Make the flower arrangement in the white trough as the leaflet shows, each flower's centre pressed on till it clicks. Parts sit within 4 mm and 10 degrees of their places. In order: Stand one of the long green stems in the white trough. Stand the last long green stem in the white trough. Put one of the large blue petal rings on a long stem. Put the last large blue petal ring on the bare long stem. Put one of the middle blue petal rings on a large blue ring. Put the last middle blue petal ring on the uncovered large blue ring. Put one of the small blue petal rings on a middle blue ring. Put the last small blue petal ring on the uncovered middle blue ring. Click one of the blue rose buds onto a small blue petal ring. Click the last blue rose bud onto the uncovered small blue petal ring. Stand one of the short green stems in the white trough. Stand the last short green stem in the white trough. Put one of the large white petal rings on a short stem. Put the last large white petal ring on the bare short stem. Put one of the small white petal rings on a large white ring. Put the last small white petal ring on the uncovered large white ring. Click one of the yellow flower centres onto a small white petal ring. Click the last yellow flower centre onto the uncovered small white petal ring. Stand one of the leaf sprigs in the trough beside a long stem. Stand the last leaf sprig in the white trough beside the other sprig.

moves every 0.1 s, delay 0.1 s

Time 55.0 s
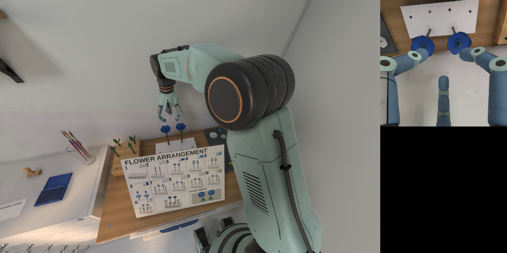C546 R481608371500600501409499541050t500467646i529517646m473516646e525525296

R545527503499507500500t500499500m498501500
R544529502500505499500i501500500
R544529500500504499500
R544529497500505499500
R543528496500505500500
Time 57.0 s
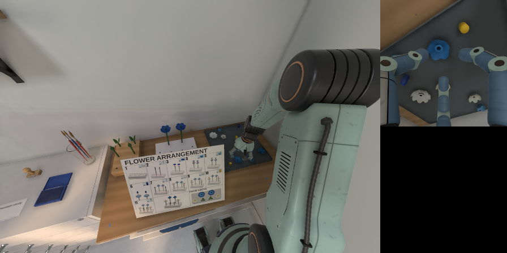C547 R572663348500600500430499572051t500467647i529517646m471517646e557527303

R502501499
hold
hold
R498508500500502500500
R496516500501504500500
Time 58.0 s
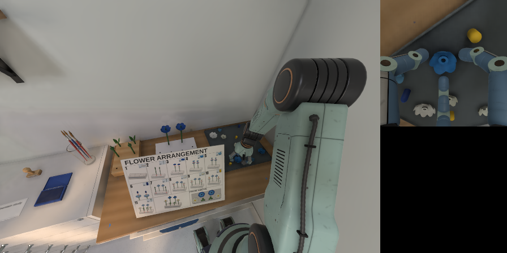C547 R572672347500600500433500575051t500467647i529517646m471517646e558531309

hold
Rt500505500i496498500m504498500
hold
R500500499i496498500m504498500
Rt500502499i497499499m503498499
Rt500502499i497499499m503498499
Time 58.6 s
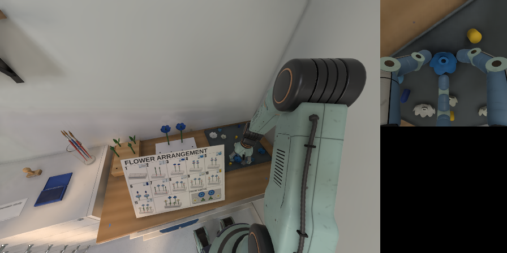C547 R572672347500600500433500575042t500472646i525514646m475515646e558531309

hold
R500496500i498499500
R500487500
R496477502
R489468506500498500500
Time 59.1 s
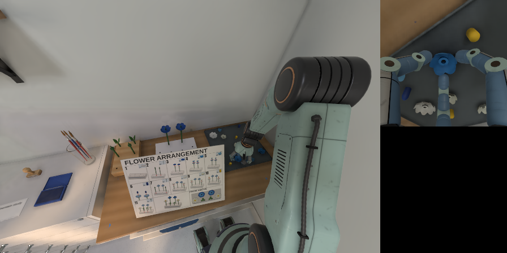C547 R572668347500600500433500575040t500472646i524514646m476514646e557528305

R479465513500495500500
R467470521500493500500
R459475525499491500500
R458477526499490501500
R458477525500490501500
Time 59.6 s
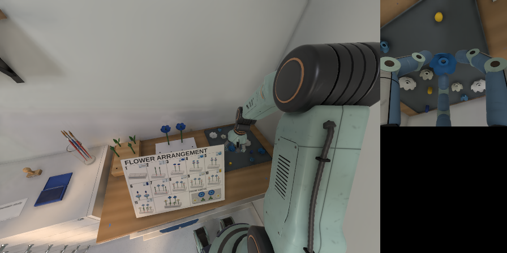C547 R556651357501600500425501566040t500472646i524514646m476514646e548523299

R458476525500490501500t500501500
R458476522500490501500
R456475520500490501500
R456474517500490500500
R455473514500490500500
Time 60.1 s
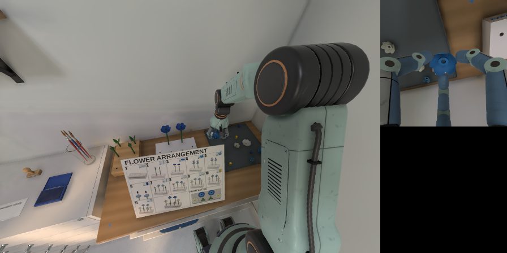C547 R533637370500600500414500550040t500472646i524514646m476514646e540524299

R454473511500490501500
R454472508500491501500
R455472504500491501500
R454471501500490501500i498498499
R456472500500491501500
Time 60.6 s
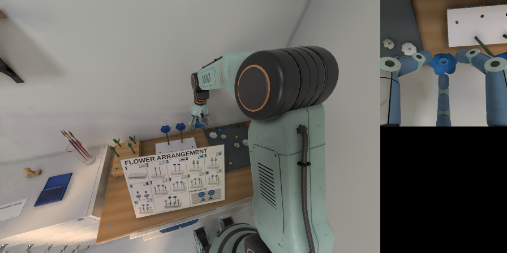C547 R507622375500600500406500534040t500472646i524514646m476514646e532525298

R458474499500491501500
R466479499500493500500i499499500
R477485499500495500500
R487492499
R495497500i498499499
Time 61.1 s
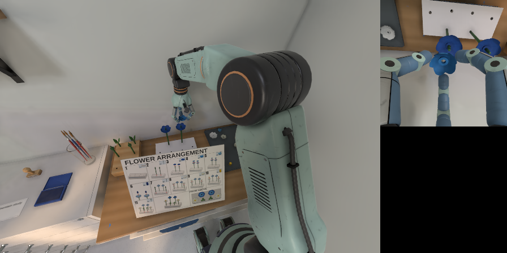C547 R489610374500600500402500521040t500472646i525514646m476514646e526526298

hold
hold
R500507500
R499514500i498500500
R498518500
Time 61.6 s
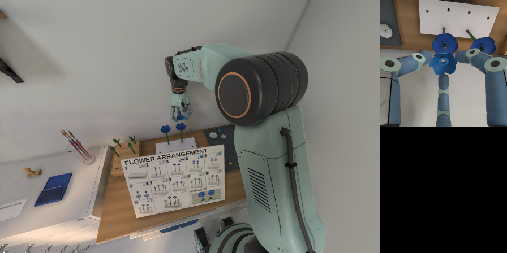C546 R488612374500600500402500521040t500472646i524514646m476514646e526527299

R498519500
R499517499i498499499
R500513500
R500511500
R500509500
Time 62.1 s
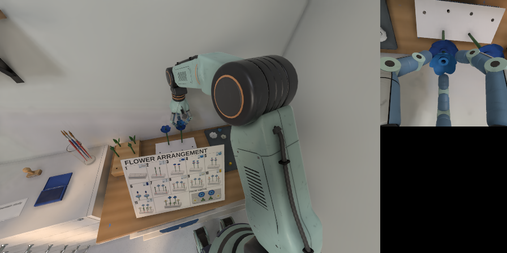C546 R488621374500600500402500521040t500472646i524514646m476514646e525529301

R500505500
hold
hold
hold
R500501499
hold
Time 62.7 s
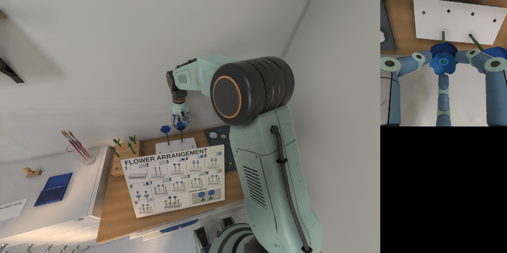C547 R488623374500600500402500521040t500472646i524514646m476514646e525529301

R500501499
R500501500
R500501500
R500502500
hold
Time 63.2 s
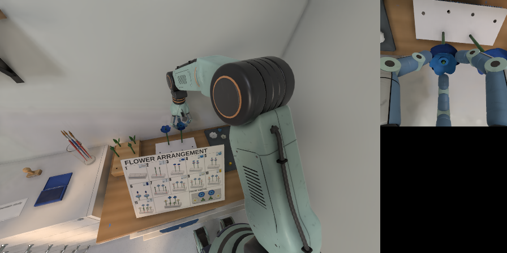C547 R488624374500600500402500521040t500472646i524514646m476514646e525529301

R500501500
R500501500
R500502500
R500502500
R500502500
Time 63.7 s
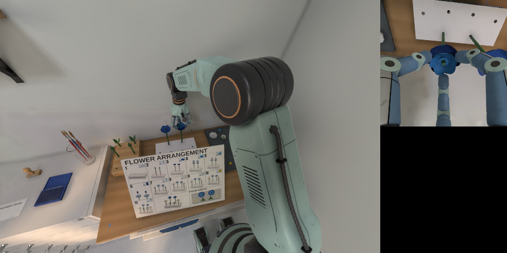C547 R488624374500600500402500521040t500472646i524514646m476514646e524529301

hold
hold
Ri499499500
hold
Rm501500500
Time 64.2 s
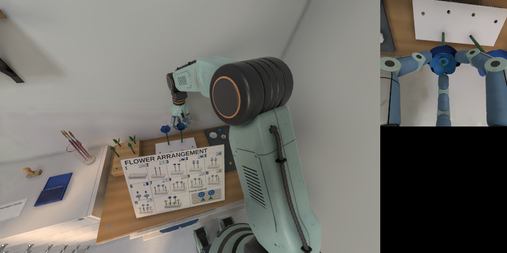C546 R488625374500600500402500521040t500472646i524514646m476514646e524529301

hold
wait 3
Ri499500500
Rt500499500i501501500m499501500
Rt500497500i502501500m498501500
hold
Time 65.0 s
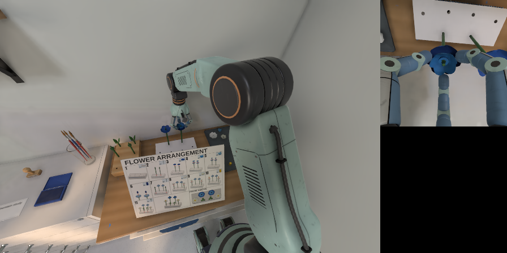C546 R488625374500600500402500521042t500471646i525515646m475515646e524529301

hold
hold
hold
R500491500t500498500i502502500m497501500
R501482500t500497500i503502500
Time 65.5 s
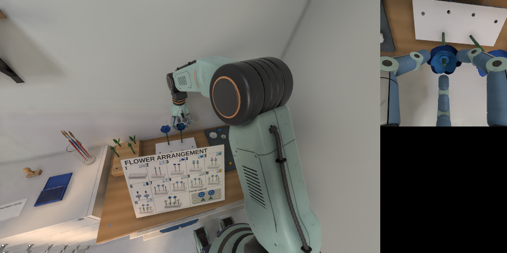C547 R488623374500600500402500521046t500469646i527515646m473515646e525529301

R506477499
R514478499
R525491498500505500500
R534507497500510500500
R543516497500512500500
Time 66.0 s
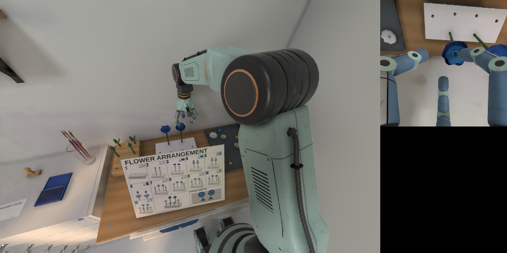C546 R498617373500600500404500528051t500466646i529517646m471516646e530524297

R549519496500512500500
R551521496500512500500
R550520496500512499500
R550520496500512499500
R551520496500512500500
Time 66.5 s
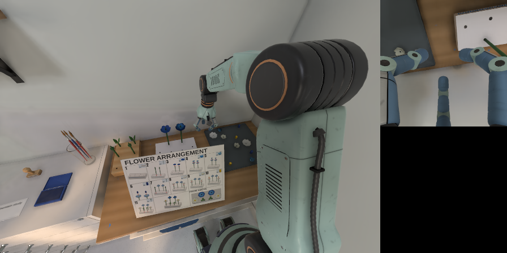C547 R526628370499600500413499549051t500466646i529517646m471516646e539522296

R550520497500511500500
R551521497500512499500
R551521496500512499500
R551521496500512499500
R550520496500512499500
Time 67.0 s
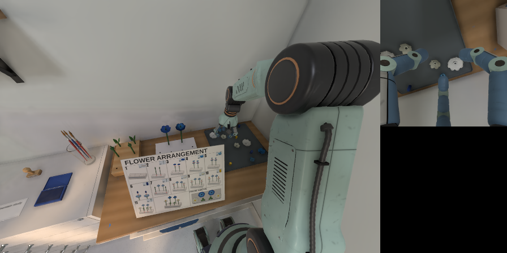C546 R554640368499600500426499568051t500466646i529517646m471516646e549523299

R550520496500512499500
R551520496500511499500
R551520496500511499500
R551520496500512499500
R550520497500512499500
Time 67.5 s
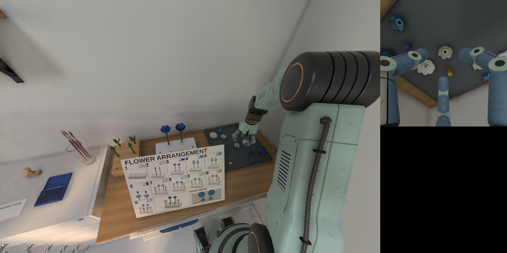C547 R582651366499600500444500583051t500466646i529517646m471516646e560529305

R550520496500512500500
R550520496500512500500
R549519497500511499500
R544517497500510499500
R532513497501508499500
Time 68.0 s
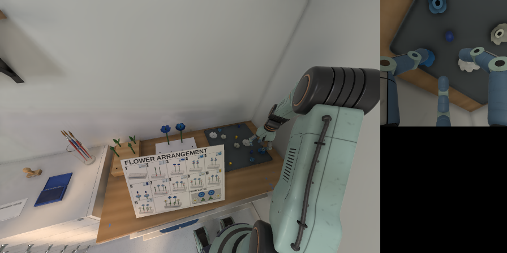C547 R608661363499600500462500593051t500466646i529517646m471516646e575538311

R521508498501505499500
R510503499
hold
hold
hold
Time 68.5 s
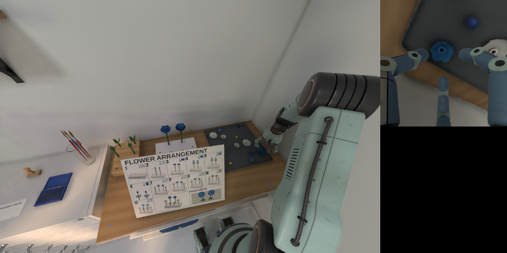C547 R614664363500600500467499594051t500466646i529517646m471516646e578539311

hold
R500509499
R500517498500501500500
R501519498
R500516499
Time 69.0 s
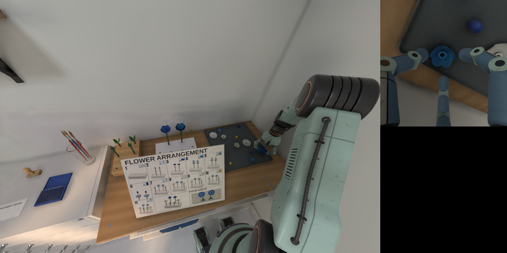C547 R614669362500600500467500595051t500466646i529517646m471516646e580542313

R500510499
hold
hold
hold
Rt500504500i496498500m504498500
hold
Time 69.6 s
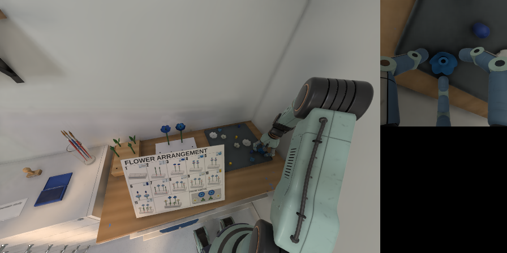C547 R614672362500600501467499595049t500467646i528517646m472516646e580544314

Rt500504500
Rt500501500i498499500m502499500
Rt500501500i498499500m502499500
Ri499499500
Rt500502500i498499500m502499500
hold
R500496500i498499499m502499499
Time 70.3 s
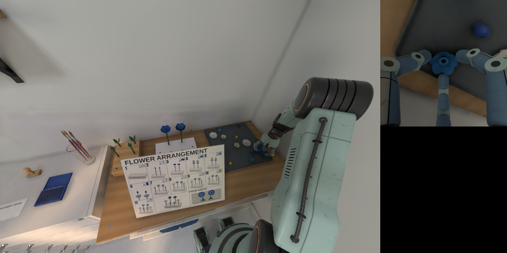C547 R614672362500600501467499595040t500471646i525514646m476514646e580544314

R500488499i498498499m503499499
R499476499t500502499
R497464500i498499500
R492456500m502499500
R484452501
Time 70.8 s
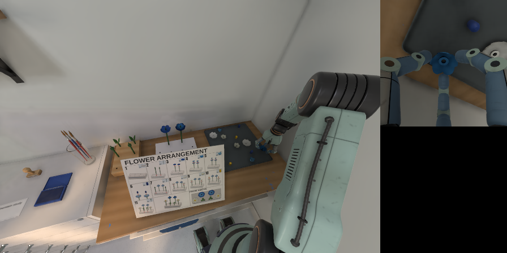C547 R613659362500600501467499595040t500472646i524514646m476514646e576535308

R476457501499498500500
R470465501499496500500
R467473501499492501500
R468481501499487501500
R464486502500484500500
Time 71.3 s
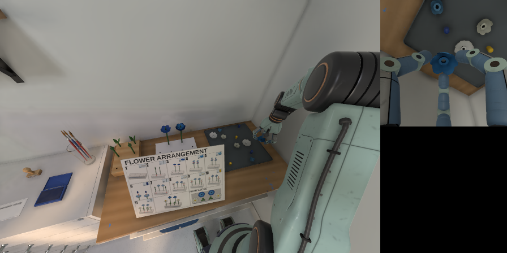C546 R599640362500600500459500591040t500472646i524514647m476514647e565525299

R456487503500484500500
R450488502500485500500
R448489502500485501500
R449489502500486501500
R448489502500486501500
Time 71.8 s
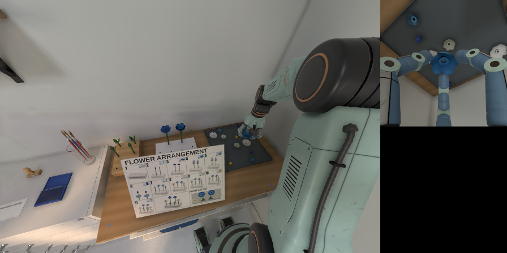C546 R573633364500600500434500575040t500472646i524514647m476514647e553520293

R448489502499486501500
R449489502499486501500
R450489503500486501500
R449489503500486501500t500501500i497499499m502498499
R449489502500487501500
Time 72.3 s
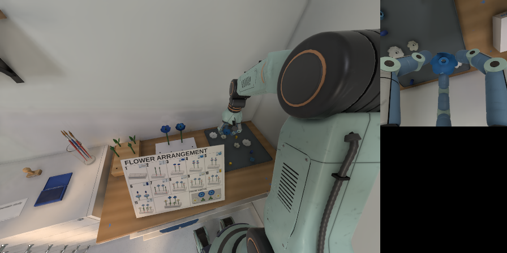C547 R545627365500600500416500555040t500472646i524514647m476514647e545518290

R448489502500486500500
R448489502500486500500
R449489503500486501500
R449489502500486501500
R450490502500486501500
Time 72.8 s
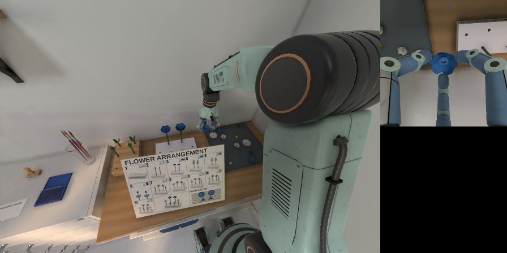C547 R516621367501600500405501531039t500472646i524514646m476513646e536520291

R449489502500486501500
R448488502500486501500
R448489502500486501500
R449489503500486501500
R451490503500487501500
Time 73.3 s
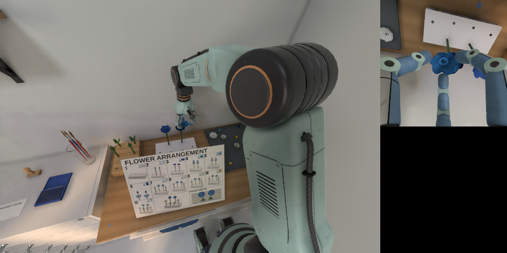C546 R488614368500600500400500505039t500472646i524514646m476513646e526525295

R454491502500488501500
R463492501500490500500
R476495501500493500500
R486497501500496501500
hold
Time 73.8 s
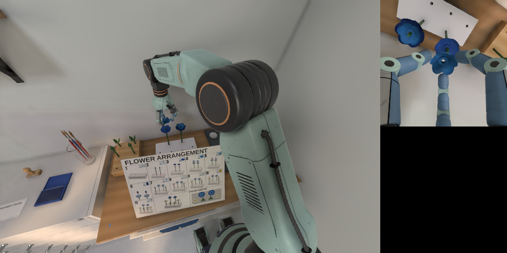C547 R468610369500600500401500486039t500472646i524514646m476513646e517531299

hold
hold
hold
R500507500
R499514500i498498499
